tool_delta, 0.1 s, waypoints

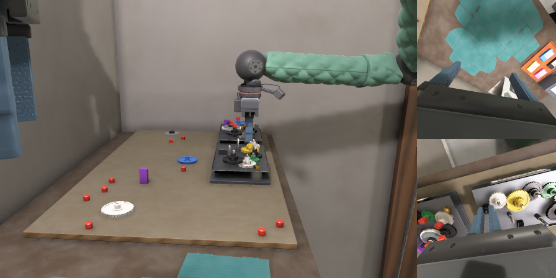R 119 278 1044, 0 100 0, -8 0 -100, 12. L -149 60 275, 0 100 0, 34 0 -94, 110. Base. Camera 1153, 0 26 97, 100 0 0

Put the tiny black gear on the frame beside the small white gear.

R500500499500500501510 L500500500500500500500 B500500500
